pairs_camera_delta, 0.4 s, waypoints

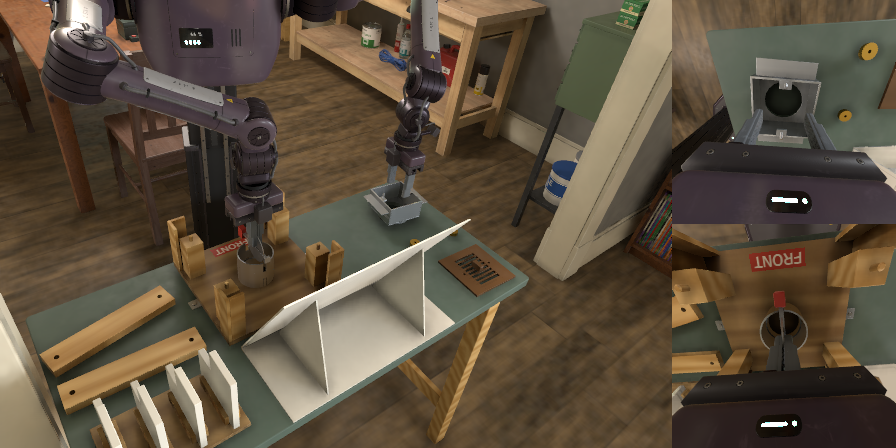R -174 33 1099, -8 78 63, 80 -32 50, 1. L 166 -102 1350, -8 78 62, 48 58 -66, 60. Base. Camera 846, 8 -78 -62

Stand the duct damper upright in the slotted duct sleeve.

R: position x=+0 y=+2 z=+1 grip=-1 | L: position x=+0 y=+0 z=-1 grip=+40 | base forward=+0 left=+0 turn_left=+0.0
